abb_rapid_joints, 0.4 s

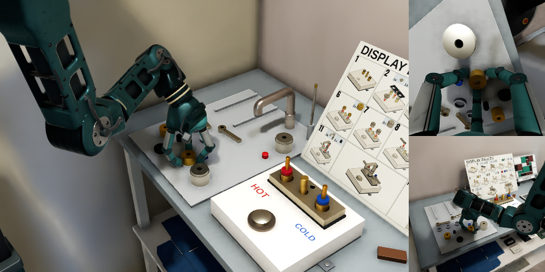R joints -25 1 94 -40 -97 -90, 384 63 19, 0 0 -100, -35 94 0, 41, tips 0 -29 153, 26 15 153, -25 14 153. Torso joints 829. Base. Camera -131 -602 693, 52 61 -59, 74 -67 -4
MoveAbsJ [-24.7,1.3,94.1,-40.0,-96.7,-90.4], vmax, fine, tool0;
g_MoveTo 41.0;
Set_thumb [0.0,-28.6,152.6];
Set_index [25.5,14.7,152.5];
Set_middle [-24.6,14.2,152.6];
Set_torso [828.7];
Set_base [0.0,0.0,0.0];

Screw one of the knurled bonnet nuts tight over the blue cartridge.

g_MoveTo 16.2;
Set_thumb [0.0,-19.8,152.6];
Set_index [20.0,10.8,152.5];
Set_middle [-17.9,10.2,152.6];
Set_base [-0.1,0.0,0.0];
